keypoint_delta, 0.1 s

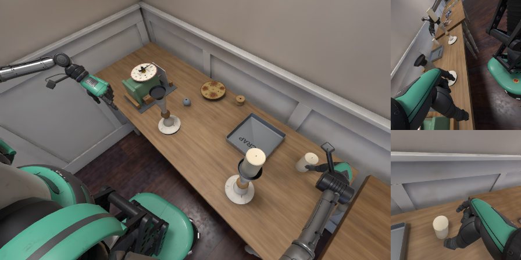R 409 658 237, -5 87 49, 99 0 10, 52, tips 15 1 125, 15 93 126, 6 43 74, -10 40 66, -21 39 59. L -450 588 528, -1 100 0, -91 -1 42, 60, tips 15 5 124, 15 -98 125, 7 -43 74, -10 -40 66, -21 -39 59. Base. Camera 794, -7 84 53, 100 8 0

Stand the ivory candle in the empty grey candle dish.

R500523527505501499495501499t500504500i500497500m500500500r500500500l500501500 L500500500496501503504501499t500500500i500501500m500500500r500500500l500500500 B500500500
